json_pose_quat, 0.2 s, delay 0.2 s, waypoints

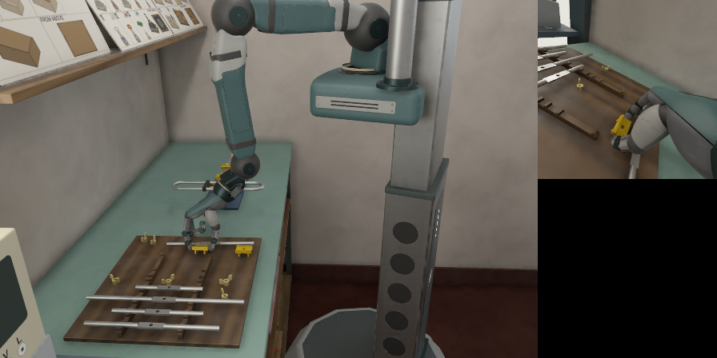R 364 357 32, -12 31 -94, 93 38 0, 23, tips 15 19 124, 15 71 126, 7 44 63. Base. Camera -257 1147 623, 43 -82 -39, -89 -46 -3
{"arm": {"position": [0.364, 0.357, 0.032], "rotation": [0.140, -0.550, -0.817, -0.097], "gripper": 0.023, "thumb": [0.015, 0.019, 0.124], "index": [0.015, 0.071, 0.126], "middle": [0.007, 0.044, 0.063]}, "base": [0.000, 0.000, 0.000]}

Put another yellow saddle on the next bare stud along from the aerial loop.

{"arm": {"position": [0.364, 0.357, 0.031], "rotation": [0.139, -0.551, -0.817, -0.096], "gripper": 0.037, "thumb": [0.015, 0.011, 0.124], "index": [0.015, 0.081, 0.126], "middle": [0.007, 0.044, 0.069]}}
